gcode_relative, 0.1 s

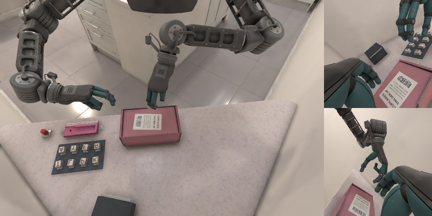R 551 -188 197, -1 54 -84, -3 84 54, 60, tips 15 9 124, 24 84 125, 7 84 125, -10 41 66. L 511 0 197, 2 0 -100, -95 31 -2, 60, tips 15 -9 125, 24 -85 125, 6 -84 125, -10 -41 66. Base. Camera 870 33 666, -55 -2 -83, -4 100 0

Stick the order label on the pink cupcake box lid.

T1 G91 G1 X0.0 Y0.0 Z0.0 A0.0 B0.0 C0.0 S59.9
T2 G91 G1 X-4.7 Y7.7 Z6.0 A0.0 B0.0 C0.0 S60.1
